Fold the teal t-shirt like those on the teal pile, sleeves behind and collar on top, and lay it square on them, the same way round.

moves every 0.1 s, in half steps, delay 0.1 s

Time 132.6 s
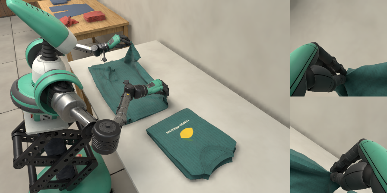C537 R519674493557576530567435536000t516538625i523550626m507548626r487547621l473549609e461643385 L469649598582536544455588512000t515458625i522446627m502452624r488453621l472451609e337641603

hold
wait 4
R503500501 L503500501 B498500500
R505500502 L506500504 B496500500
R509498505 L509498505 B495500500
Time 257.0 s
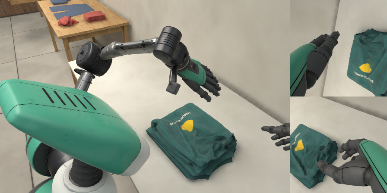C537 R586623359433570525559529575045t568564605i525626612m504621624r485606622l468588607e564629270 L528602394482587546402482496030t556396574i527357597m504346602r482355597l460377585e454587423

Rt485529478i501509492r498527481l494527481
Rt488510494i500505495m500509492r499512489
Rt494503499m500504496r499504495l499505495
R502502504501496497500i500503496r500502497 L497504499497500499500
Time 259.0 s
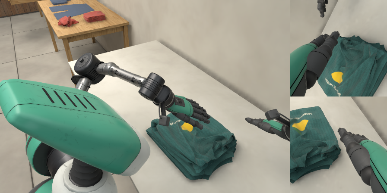C537 R586649379466594502515503599029t556604574i527641600m504654602r483645597l460623585e565637285 L525640391496598521401499485030t556396574i527357597m504346602r482355597l460377585e443607439

R486548530514480481500t501500500 L500566496490496487500e481532517
R486548530514482481500t499500500 L500564496491496489500
R489546531514482481500t499500500 L500562496491496489500
R486546530513484484500 L502560495493496488500
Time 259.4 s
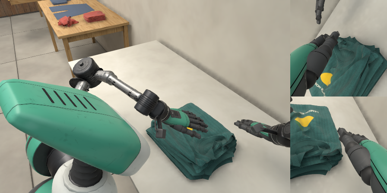C537 R584659385478597507501493600029t556604574i527641600m504654602r483645597l460623585e565642285 L525653390504599514402506481030t556396574i527357597m504346602r482355597l460377585e440613442

R488544529513486486500 L505558496492498486500
R487542527514486487500 L504556494495498487500
R489540524514488487500 L504552494495498489500
R488538523512490488500 L503548492495498489500e498524505
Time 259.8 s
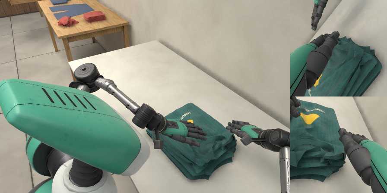C537 R582668391487598514489484598029t555604574i527641600m504654602r483645597l460623585e564648286 L527665389512599510403514479030t556396574i527357597m504346602r482355597l460377585e439621444

R489534520511492491500 L504542494495498489500
R489532520512492493500 L504540494496500491500
R490528517510494494500 L505534496496500491500
R491526515508494494500 L505532496497500493500
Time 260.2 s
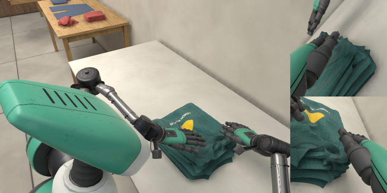C537 R580675396492597522482477596029t555604574i527641600m504654602r483645597l460623585e563653286 L528674388519598507405520478030t556396574i527357597m504346602r482355597l460377585e439625444

R492520512507496495500 L503526497497500493500
R495514509505496496500 L503518497
R496506506504498498500 L499510498
hold
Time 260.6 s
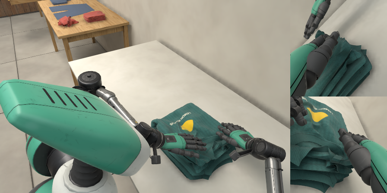C537 R578679398495597526479474594029t555604574i527641600m504654602r483645597l460623585e562655286 L529679387523597505405523478030t556396574i527357597m504346602r482355597l460377585e439629445

R500500500
L500498500
hold
R499504498 L500504500
R499508498 L500508500500498500500
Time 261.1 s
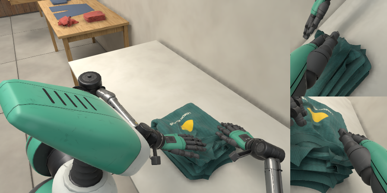C537 R578679398494596526479473594029t555604574i527641600m504654602r483645597l460623585e562656286 L529679387523597505405523478030t556396574i527357597m504346602r482355597l460377585e439629445

R501512497 L500512500
R502512499 L500512500
R502512499 L499512498502500499500
R500510500e501496497 L499512498
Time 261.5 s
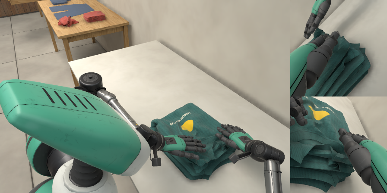C537 R579682398494596526479473594029t555604574i527641600m504654602r483645597l460623585e562657286 L529681387523597505406523477030t556396574i527357597m504346602r482355597l460377585e440630445

R501510497 L499512498
R503510497 L500510500
R502512499 L499510498
R502512499 L499510498
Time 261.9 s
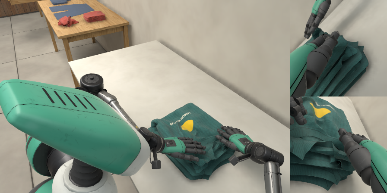C537 R579684398494596526479473594029t555604574i527641600m504654602r483645597l460623585e562657285 L529684387523597506406524477030t556396574i527357597m504346602r482355597l460377585e440631445

R502512499 L499510498e504500498
R503512497 L500510500e504498498
R503510497 L502510499
R504512498 L499510498
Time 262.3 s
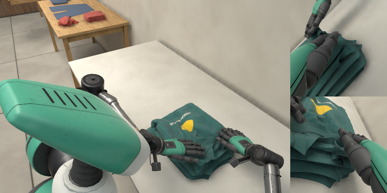C537 R579686397494596526479473594029t555604574i527641600m504654602r483645597l460623585e561658285 L529686387523597506406524477030t556396574i527357597m504346602r482355597l460377585e441632444

R504510500 L498508496
R504510500 L498510496
R506508498 L498510496
R506508498 L498508496
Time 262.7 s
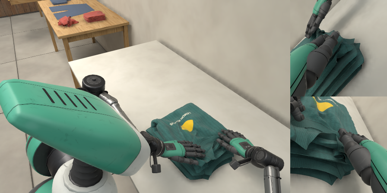C537 R580689397494596526479473594029t555604574i527642600m504654602r483645597l460623585e561658285 L529688386523597506406524477030t556396574i527357597m504346602r482355597l460377585e441633444

R506510498 L496508495
R506510500 L496508495
R508510499 L495508493
R508508499 L497506493
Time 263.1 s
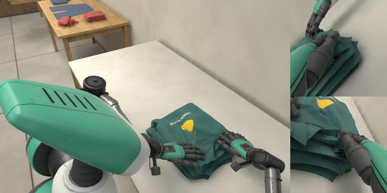C537 R582691397494596526479473594029t555604574i527642600m504654602r483645597l460623585e561659286 L528690385523597506406524477030t556396574i527357597m504346602r482355597l460377585e442634444

R508508499 L497506493
R508508499 L495506493
R508508499 L495506493
R508508499 L495506493
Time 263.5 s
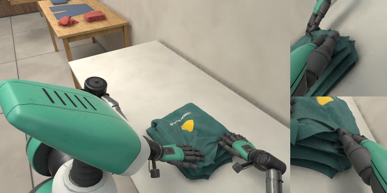C537 R584693397494596526479473594029t555604574i527642599m504654602r483645597l460623585e560660286 L527691384523597506406524477030t556396574i527357597m504346602r482355597l460377585e443635444

R508508499 L497506493
R510508498 L494506492
R506506500 L495504493
Ri500502497
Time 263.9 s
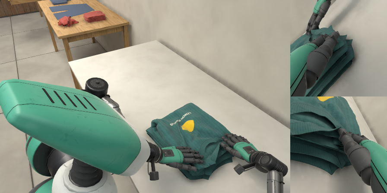C537 R585694397494596526479473594029t555604574i527642599m505654601r483645597l460623585e560660287 L527692383523597506406524477030t556396574i527357597m504346602r482355597l460377585e444636444

R500500500
hold
Rm500499501
hold
L500500500
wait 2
Rm499500500
R500502500 L499502498
R502504499497502499500 L499506498
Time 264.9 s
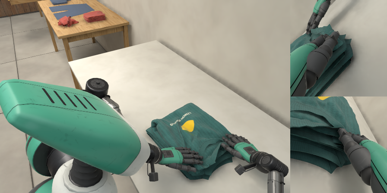C537 R586694397494596527479473594029t555604574i527641600m504653602r483645597l460623585e560660287 L526693383523597506406524477030t556396574i527357597m504346602r482355597l460377585e444636444

R502508499 L500508496
R504508498m500500501 L500510496
R503510497 L498510494
R503510497i500503496 L498512496
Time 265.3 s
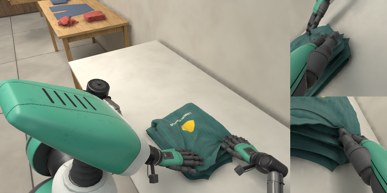C537 R586696396495597526480474594029t555604574i527641600m504655601r483645597l460623585e560661287 L526695382523597506406524477030t556396574i527357597m504346601r482355597l460377585e445638443

R502510499i500503495m499500500 L498510496
R502510499i500504495 L498510496r501500501
R502508499i500504494m499500499 L498506496m501502501
Ri500503495 Lm501502502
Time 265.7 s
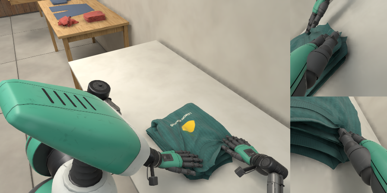C537 R586698396495596526479473594031t555604574i527644597m504655600r483645597l460623585e560661287 L526696381523597506406524477031t556396574i527356597m504345600r482354596l460377585e445639443

Ri500503494 Lr501502502
Ri500503494 Lr500502501
R500502500498500501500i500504493 Lm501502503
Ri500503495m499500498
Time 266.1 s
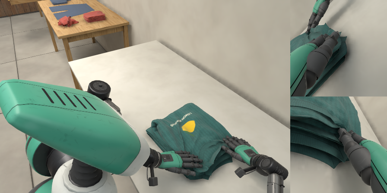C537 R587698396495596526479473594031t555604574i527645595m504654601r483645597l460623585e560661287 L526696381523597506406524477030t556396574i527356597m504346601r483355597l460377585e445639443

Ri500501499m499500498
Ri500499500m499500497 Lm501502502
Rm499501496
Ri500498502m499501496 Lm502502502
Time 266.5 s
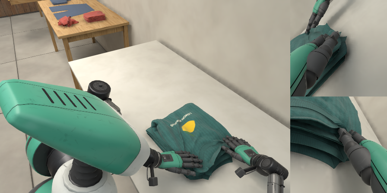C537 R587698396494596526479473594032t555604574i527645595m504656598r483645597l460623585e560661287 L526696381523597506406524477030t556396574i527356597m504346602r483355597l460377585e445639443

Rm500499500
Ri500498503m500498501
R500494500i500498503m500497502 L500496500m501502502r500500501e501490502
R500488500i500498503m500497503 L500490500
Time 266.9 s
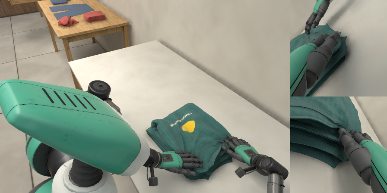C537 R587698396494596526479474594031t555604574i527644596m504655597r483645597l460623585e560661287 L526696381523597506406524477030t556396574i527356597m504347602r483355597l460377585e445638443

R502480499m500498504 L502482499498502501500m501502502r500501502
R500474500m500497505 L500474500r500500501
R500464500m500498505 L500464500
R498458501i500501499m500498504 L500458500m500499499r500500499
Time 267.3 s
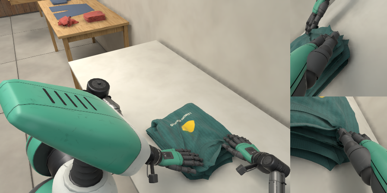C537 R587693396495597525479474594029t555604574i527643598m504652602r483645597l460623585e561660287 L526691381523597505406524477029t556396574i527356597m505348604r483355598l460377585e444636444

R500450500m500500502 L500450500r500500499
R501446502i500501498m500501499 L498444501r500500499e494464500
R497438503498500501500 L496438506499500503500m499499499
R490434508i500500499 L493432514498500505500
